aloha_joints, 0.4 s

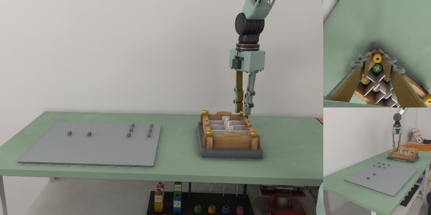R joints 32 25 119 0 35 -103, 567 -333 103, 1 0 -100, -94 33 0, 35. Torso joints 22. Base. Camera -93 950 530, 62 -73 -29, -76 -65 0
[0.557, 0.443, 2.076, 0.007, 0.619, -1.796, 0.20, 0.022, 0.000, 0.000, 0.000]

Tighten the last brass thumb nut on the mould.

[0.558, 0.443, 2.073, 0.010, 0.624, -2.452, 0.20, 0.022, 0.000, 0.000, 0.000]
